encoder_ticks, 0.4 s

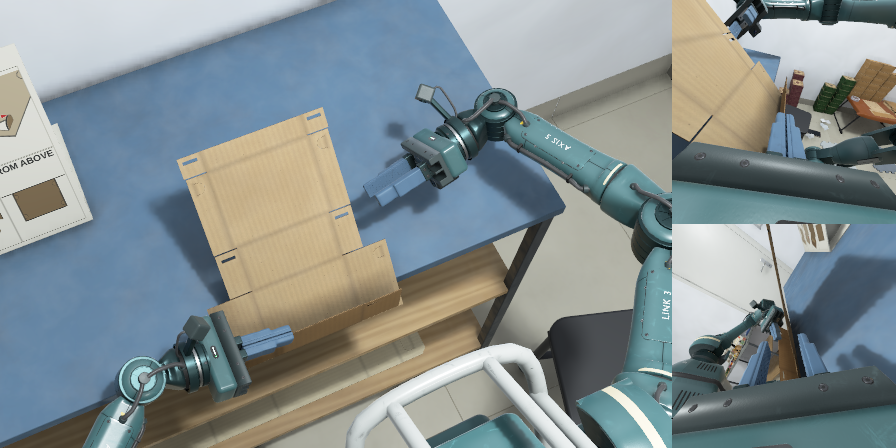R joints 82 44 -94 66 -8 75 -55, 533 -133 111, -15 97 -16, 72 0 -69, 40. L joints 41 55 -55 109 -48 46 -76, 408 70 44, 0 -97 -25, -100 0 -1, 0. Torso joints 264. Base. Camera 2 177 1262, 40 -18 -90, -40 -92 1
2979,2546,976,2796,1956,2903,1424,40,2513,2672,1417,3288,1502,2574,1188,0,264,0,0,2048

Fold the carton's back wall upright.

2970,2511,958,2823,1972,2842,1410,29,2513,2672,1417,3288,1500,2572,1188,0,264,0,0,2048
